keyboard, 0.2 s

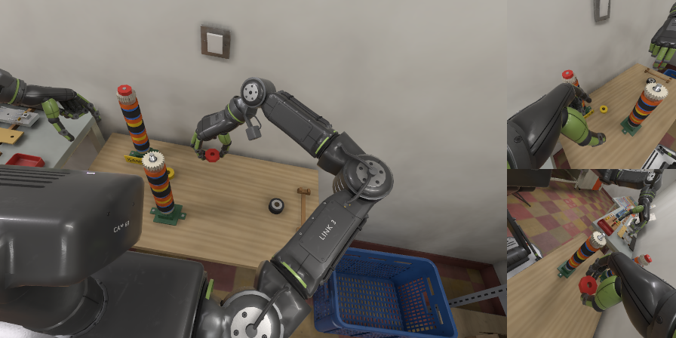R -44 561 469, 0 100 0, -99 0 -11, 34, tips 15 21 124, 24 70 125, 6 70 125, -10 42 56, -22 41 51. L -380 531 500, 44 87 -22, -45 0 -89, 48, tips 15 -4 125, 15 -90 126, 6 -43 74, -10 -41 66, -22 -39 59. Base. Camera 868, 10 79 60, 99 -13 0

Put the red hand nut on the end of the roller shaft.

R> a14 r14 s9 q8 x15 L> x1
